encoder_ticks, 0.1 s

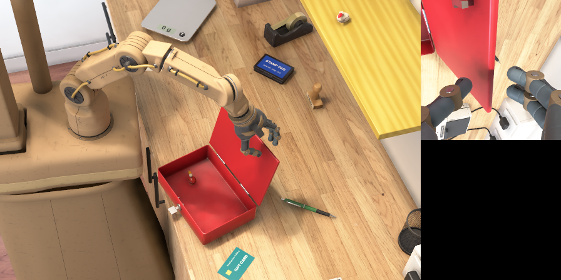R joints 33 36 67 -1 64 -83, 471 -206 218, 45 -2 -89, 81 44 39, 31, tips 0 -24 121, 10 21 123, -10 21 122. Torso joints 540. Camera 164 -1184 1518, 11 61 -78, 99 -15 2
2425,2453,2814,2032,2781,1104,31,0,-24,121,10,21,123,-10,21,122,540

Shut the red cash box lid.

2425,2451,2820,2036,2774,1105,36,0,-26,122,10,25,123,-10,25,123,540
